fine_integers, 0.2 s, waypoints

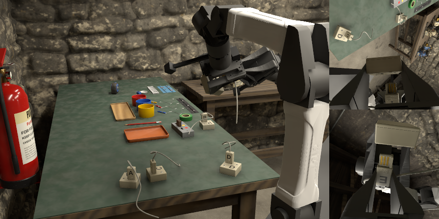R 349 35 1171, 24 91 35, -61 42 -68, 25. L 403 76 1134, 26 -69 -68, 62 -42 66, 54. Camera -67 871 1357, 59 -74 -31, -79 -62 -3
34894,3490,117096,-10730,6022,4473,2483,40281,7589,113366,21323,9106,-410,5411

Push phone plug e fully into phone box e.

34896,3490,117091,-10730,6023,4473,2015,40286,7597,113353,21323,9108,-413,4916
